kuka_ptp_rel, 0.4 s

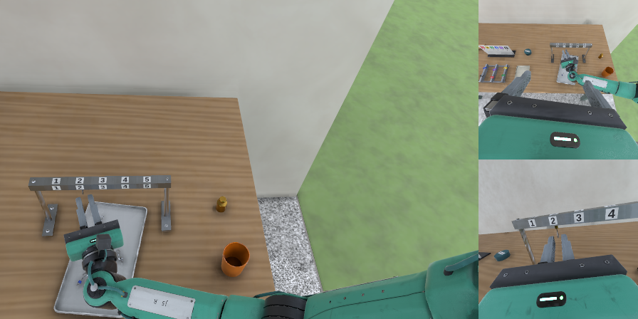R joints 24 -6 -14 49 -108 -54 -66, 760 -226 120, 82 -57 9, -57 -82 0, 14. L joints 47 34 -34 125 -121 80 2, 566 89 458, 49 -60 -63, -83 -54 -14, 110. Torso joints 836. Camera 327 65 902, 21 -61 -77, -85 -50 16

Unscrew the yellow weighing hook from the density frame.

R: PTP_REL {A1 -2.53, A2 23.67, A3 -18.26, A4 11.88, A5 -7.96, A6 23.61, A7 30.88}
L: PTP_REL {A1 -0.19, A2 0.10, A3 0.06, A4 -0.22, A5 0.07, A6 -0.24, A7 -0.28}
SET_torso({t1 0.8})
